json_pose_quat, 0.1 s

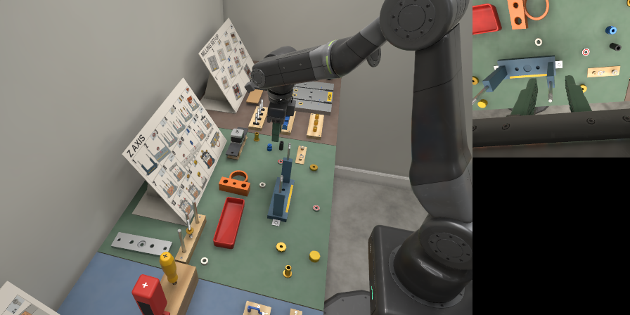R 480 -288 211, 0 1 -100, 0 -100 -1, 38. Base. Camera 382 483 811, 21 -71 -67, -96 -27 -2
{"arm": {"position": [0.480, -0.288, 0.211], "rotation": [0.003, -1.000, -0.001, 0.001], "gripper": 0.038}, "base": [0.000, 0.000, 0.000]}

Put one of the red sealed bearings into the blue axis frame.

{"arm": {"position": [0.477, -0.324, 0.170], "rotation": [0.000, -1.000, 0.000, 0.000]}}
